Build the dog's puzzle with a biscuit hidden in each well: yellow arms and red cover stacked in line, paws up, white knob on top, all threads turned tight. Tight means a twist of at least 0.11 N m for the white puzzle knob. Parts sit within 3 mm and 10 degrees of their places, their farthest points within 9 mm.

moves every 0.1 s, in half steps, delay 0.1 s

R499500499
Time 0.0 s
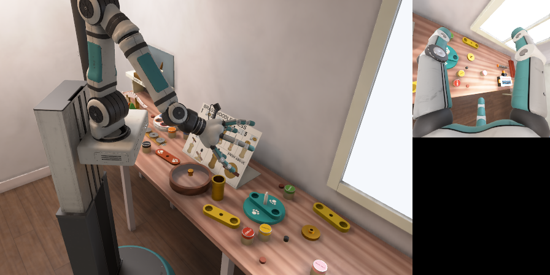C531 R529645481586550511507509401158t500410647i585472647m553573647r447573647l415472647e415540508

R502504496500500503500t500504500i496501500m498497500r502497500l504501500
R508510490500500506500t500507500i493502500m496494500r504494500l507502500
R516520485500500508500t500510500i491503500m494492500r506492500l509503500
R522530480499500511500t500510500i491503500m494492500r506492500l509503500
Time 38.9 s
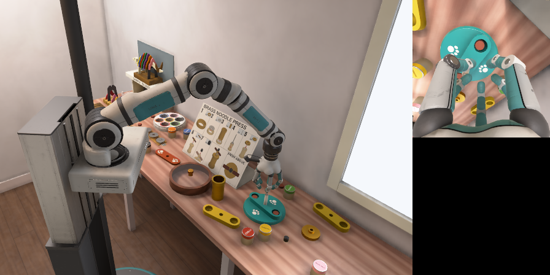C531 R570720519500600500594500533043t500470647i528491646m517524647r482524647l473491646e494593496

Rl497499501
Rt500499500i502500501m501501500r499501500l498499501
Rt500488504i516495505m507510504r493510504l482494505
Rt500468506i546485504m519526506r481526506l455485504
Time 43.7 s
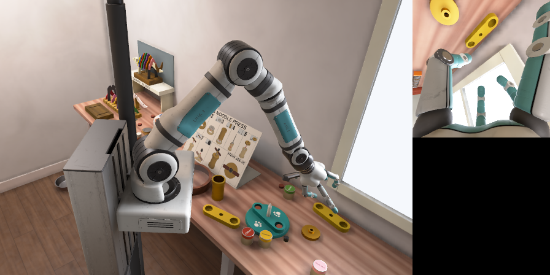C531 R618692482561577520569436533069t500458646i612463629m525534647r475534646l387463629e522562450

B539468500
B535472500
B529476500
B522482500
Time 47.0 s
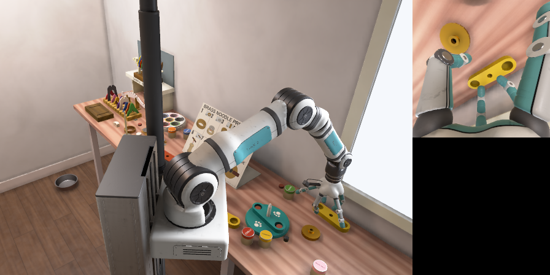C531 R627725492500600500583500556069t500458646i612463629m525534647r475534646l387463629e561594453

R517534498492500510500
R523542498492500512500
R521538500492500510500
R510534499
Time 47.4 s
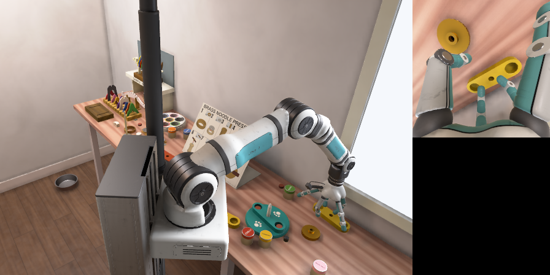C531 R630731492494600496582507556069t500458646i612463629m525534647r475534646l387463629e564605454

R500528497499500501500
R497516497
R497510497
hold
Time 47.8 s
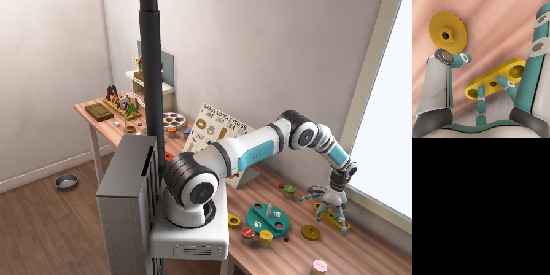C531 R631737492491599494582511556069t500458646i612463629m525534647r475534646l387463629e566614455

hold
hold
R497498500
hold
R499500499
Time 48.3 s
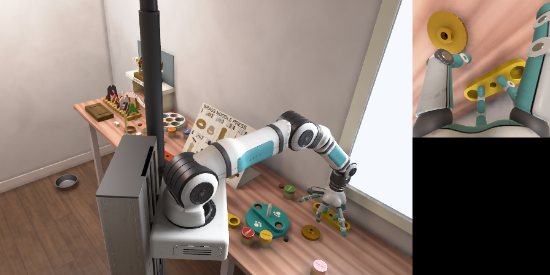C531 R631738492491599494582511556069t500458646i612463629m525534647r475534646l387463629e566614455

hold
R497498497
hold
hold
R489502497
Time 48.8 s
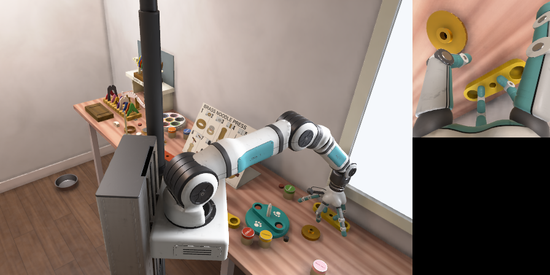C531 R631738492491599494582511556069t500458646i612463629m525534647r475534646l387463629e566614455

R478504496m499500500
R463504495
R451504493
R445504493m501500501
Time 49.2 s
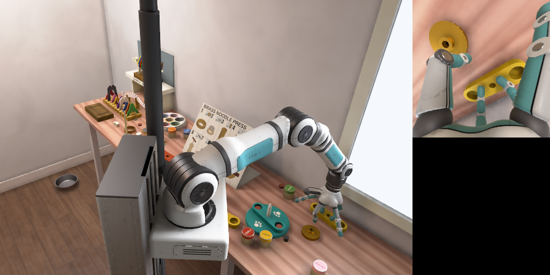C531 R625738492492600494582510556068t500458646i612463629m524534646r474534646l387463629e564608455

R445504493r501500501
R455504495
R466504495m502500501
R480500496
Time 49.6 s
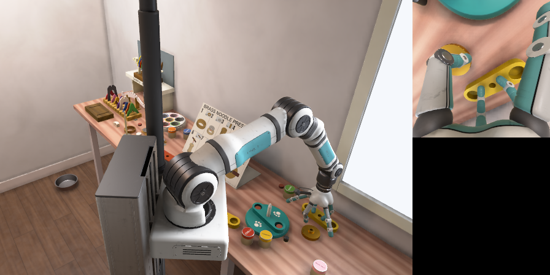C531 R617738491493600494582509556068t500458646i612463629m524534646r475534647l387463629e562602456

R490494495
R494482497
R500466500500500500500
R510456518504500496500
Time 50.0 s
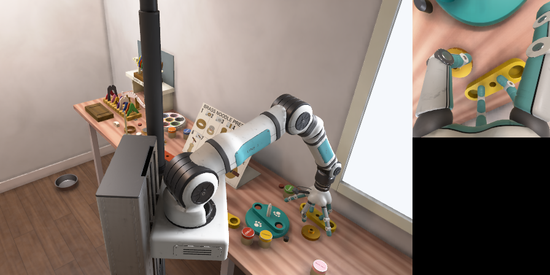C531 R616736491492599494582510556069t500458646i612463629m525534647r475534647l387463629e561601456

R522454534508500490500
R528456542508500488500
R529458541506500489500m499500499
R517474525505500493500
